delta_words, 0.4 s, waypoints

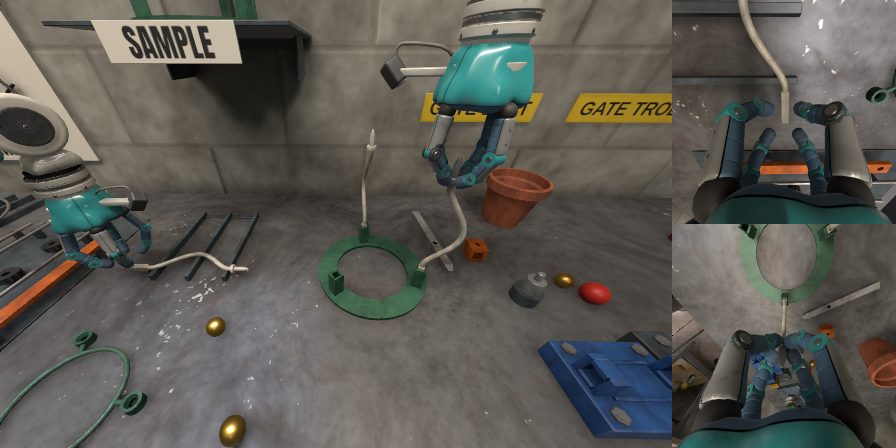R 144 119 254, 2 100 -4, 93 0 38, 8, tips 0 -12 121, 10 0 121, 0 10 121, -12 0 122. L -371 280 280, 4 100 -1, 70 -3 -72, 33, tips 0 23 123, 23 0 123, 0 -23 123, -23 0 123. Base. Head 3 37. Camera 330, 0 60 80, 100 0 0

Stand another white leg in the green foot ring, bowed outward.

R down 1 open 2t500498500i502500500m500502500r498500500 L right 5 down 25 near 2 close 1t500500500i500500500m500501500r500500500 B500500500
